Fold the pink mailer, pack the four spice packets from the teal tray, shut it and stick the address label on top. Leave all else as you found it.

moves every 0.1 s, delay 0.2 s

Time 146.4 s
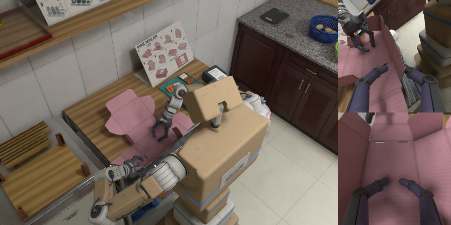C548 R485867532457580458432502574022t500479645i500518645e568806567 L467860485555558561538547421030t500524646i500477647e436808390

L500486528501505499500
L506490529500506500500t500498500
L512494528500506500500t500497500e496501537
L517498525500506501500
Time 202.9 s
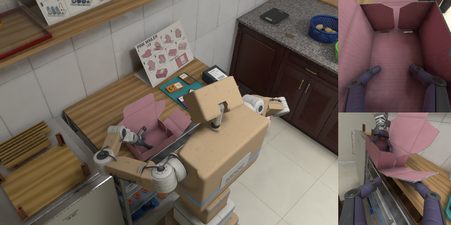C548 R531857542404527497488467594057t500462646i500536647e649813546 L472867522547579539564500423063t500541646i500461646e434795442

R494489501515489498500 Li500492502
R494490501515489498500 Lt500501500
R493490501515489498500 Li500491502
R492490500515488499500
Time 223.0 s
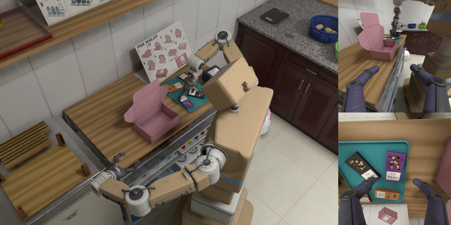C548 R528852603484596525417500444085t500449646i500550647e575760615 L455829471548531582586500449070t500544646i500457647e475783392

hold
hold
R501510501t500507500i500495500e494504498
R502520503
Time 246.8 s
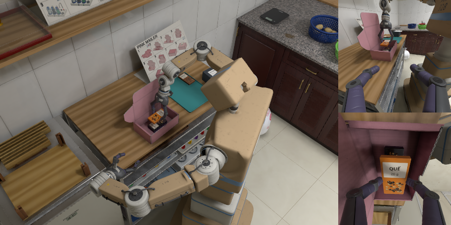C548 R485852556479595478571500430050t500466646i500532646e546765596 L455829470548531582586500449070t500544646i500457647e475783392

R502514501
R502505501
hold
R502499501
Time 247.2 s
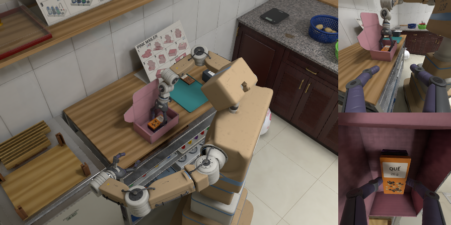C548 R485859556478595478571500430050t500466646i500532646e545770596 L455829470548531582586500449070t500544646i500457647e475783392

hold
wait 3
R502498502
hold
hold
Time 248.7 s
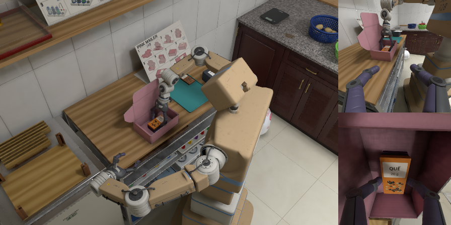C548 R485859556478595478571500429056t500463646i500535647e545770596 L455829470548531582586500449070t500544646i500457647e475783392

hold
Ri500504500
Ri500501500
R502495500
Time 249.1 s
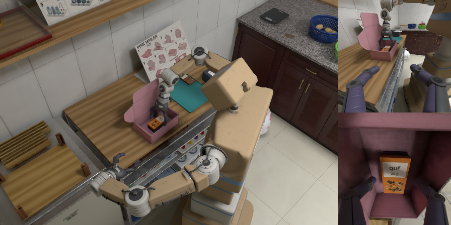C548 R485859556478595478571500429086t500448646i500551647e545770596 L455829470548531582586500449070t500544646i500457647e475783392

R503475501
R506455504500503500500e508470503
R518452515500512500500e521470515
R532463526499521500500e533479525
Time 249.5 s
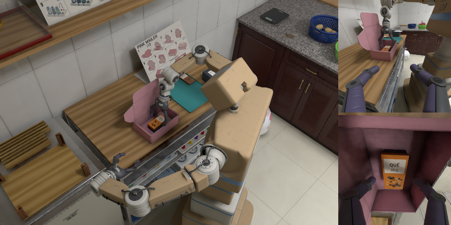C548 R486850557477595479570500428086t500448646i500551647e547763597 L455829470549530582586500449070t500544646i500457647e475783392

R544479537499528500500
R551492543500533499500
R552499544500535499500
R552500545500535499500
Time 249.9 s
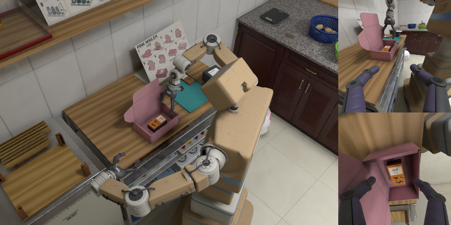C548 R502840571471595488539500408086t500448646i500551647e564758610 L455829470548531582586500449070t500544646i500457647e475783392

R551500545500532499500
R550501547500529499500
R548503549500524499500e556510512
R546504550500518499500e557513507
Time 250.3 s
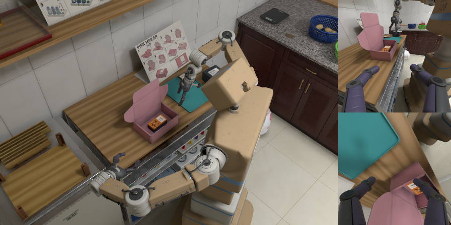C548 R525840593469595503489499401086t500448646i500551647e587761619 L455829470548530582586500449070t500544646i500457647e475783392

R546505552501516499500
R545505553501515500500
R543505553501515500500
R539505553500515499500
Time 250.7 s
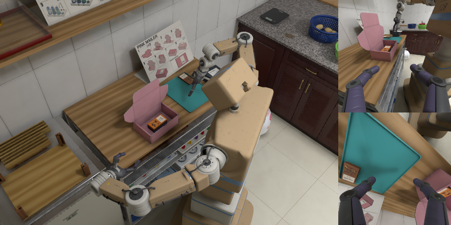C548 R543842615470595510466499406086t500448646i500551647e612769620 L455829471548531582586500449070t500544646i500457647e475783392

R523507555500517499500
R502510556501518499500
R480512554502518499500
R463512549502518500500e447486510
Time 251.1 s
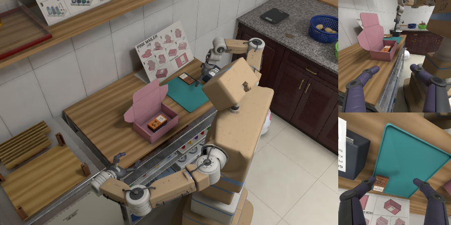C548 R550846638474595516445499417086t500448646i500551647e621773618 L456829471548531582586500449070t500544646i500457647e475783392

R455513546501517500500e435485507
R456511542502516500500e434491502
R472506526502510500500
R488501509
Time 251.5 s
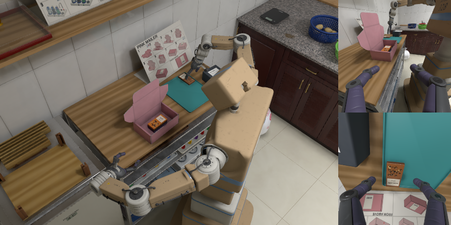C548 R533852657479595522427500432086t500448646i500551647e598768621 L455829471548531582586500449070t500544646i500457647e475783392

hold
R500498498501500501500
hold
R499499499
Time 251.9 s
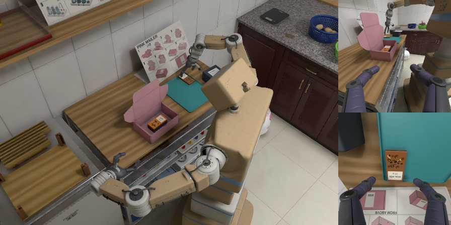C548 R532852657479595523426500433086t500448646i500551647e594768621 L456829471548531582586500449070t500544646i500457647e475783392

R499500499t500506500i500495500
R499509499500499500500i500490500
R499519500i500496500
R500521500500499500500i500496500
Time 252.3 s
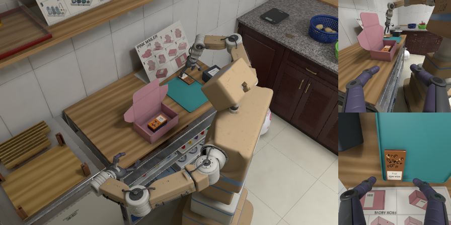C548 R531854658479595523426500432078t500452646i500547647e593769621 L455829471548531582586500449070t500544646i500457647e475783392

R501518499i500496500
R501512498t500501500
R500508498t500503500
R498504496t500504500i500499500
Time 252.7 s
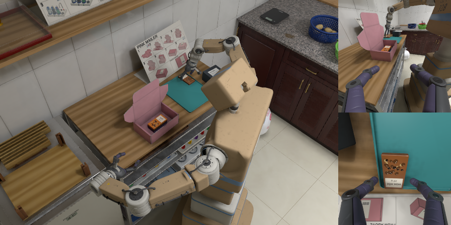C548 R531862658479595522427500432071t500454646i500542647e592773621 L455829471548531582586500449070t500544646i500457647e475783392

R495500494t500501500i500498500
R494498493t500504500i500492499
R495499494t500501500i500500499
R498502496t500501500i500502500
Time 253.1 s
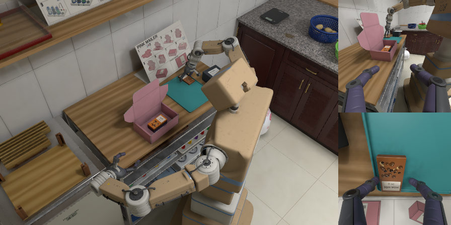C548 R529864656479595522427500432062t500458646i500537646e590773621 L455829471548531582586500449070t500544646i500457647e475783392

R501504499
hold
hold
R501499499
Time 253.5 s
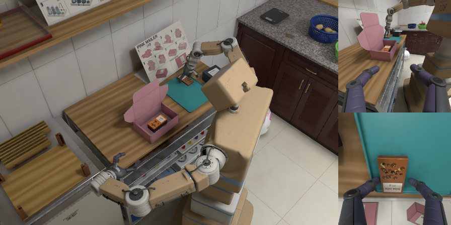C548 R529865655479595522427500432065t500458646i500540647e589774621 L455829471548531582586500449070t500544646i500457647e475783392

hold
Rt500506500i500494500
R502498500t500502500i500498500
R503498501t500505499i500493499
Rt500505500i500495500
Ri500495500
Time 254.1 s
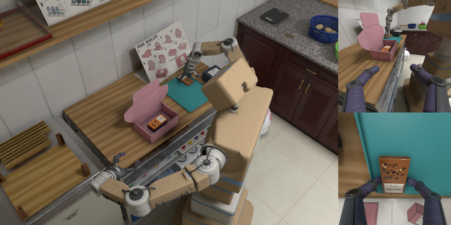C548 R529865656479595522427500432056t500463646i500536646e590774621 L455829471548531582586500449070t500544646i500457647e475783392

Rt500500501i500500501
Rt500503499i500494499
Rt500507499i500489498
Rt500509498i500486497
hold
Rt500510498i500486497
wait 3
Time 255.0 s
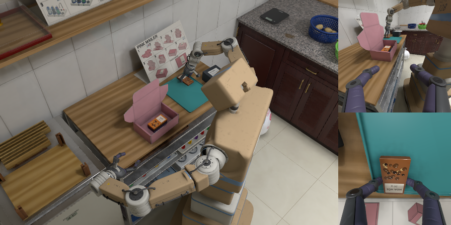C548 R529865656479595522427500432050t500466646i500533646e590774621 L455829471548531582586500449070t500544646i500457647e475783392

R501498498
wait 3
R501483498500499500500
R504468495500498500500
R515463482500494500500
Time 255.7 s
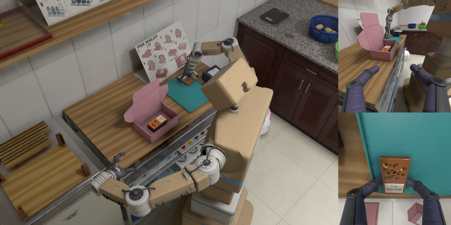C548 R529863655479595522427500431050t500466646i500533646e590773621 L455829471548531582586500449070t500544646i500457647e475783392

R528469469500490500500
R536475460500487500500
R539482454500485500500
R533485449500482499500
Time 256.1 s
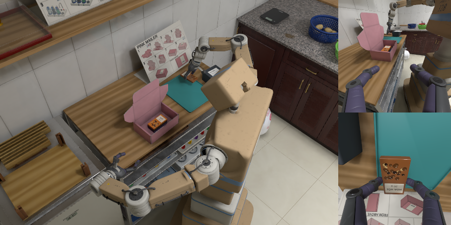C548 R541849642475595520439500421050t500466646i500533646e607770621 L456829471548531582586500449070t500544646i500457647e475783392

R522485445499481499500
R499487444499480499500
R479490445499481499500e475484505
R466492446499481499500
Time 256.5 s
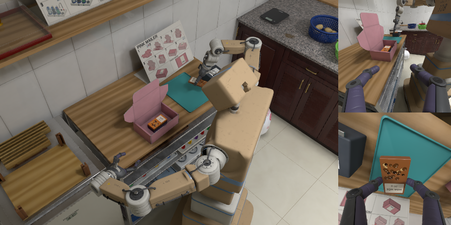C548 R547844623471595514458501409050t500466646i500533646e618773619 L456829471548531582586500449070t500544646i500457647e475783392

R463492447499482500500
R463494448499482500500
R463493449499481500500e444482495
R461493452499479500500e445484491
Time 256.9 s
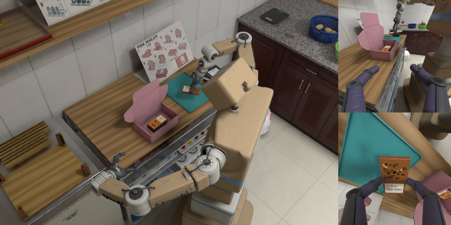C548 R532842601469595506484501401050t500466646i500533646e599764621 L455829471548531582586500449070t500544646i500457647e475783392

R460494455499477500500e448489488
R458496457499475500500e449492484
R456496459499473501500e452493481
R454496460499472501500
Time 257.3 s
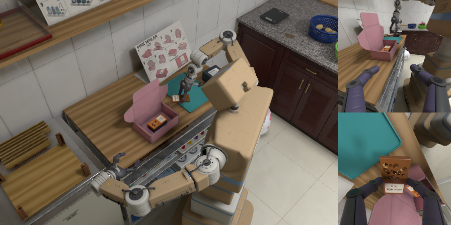C548 R512840580471595494521500402050t500466646i500533646e577758616 L455829471548531582586500449070t500544646i500457647e475783392

R455497461499472501500
R455498461500471501500
R458502464500473501500
R468514472500480501500
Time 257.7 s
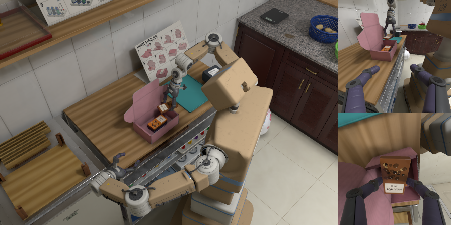C548 R493839563476595482558500419050t500466646i500533646e557757605 L455829470548531582586500449070t500544646i500457647e475783392

R480527482500487501500
R492532493500494501500
R499530500
R502521502
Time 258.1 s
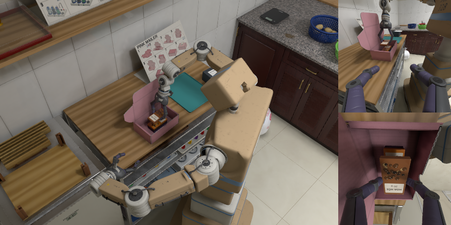C548 R485849556479595478571500430050t500466646i500533646e546763596 L455829470548531582586500449070t500544646i500457647e475783392

R502513501
R502505500
hold
hold
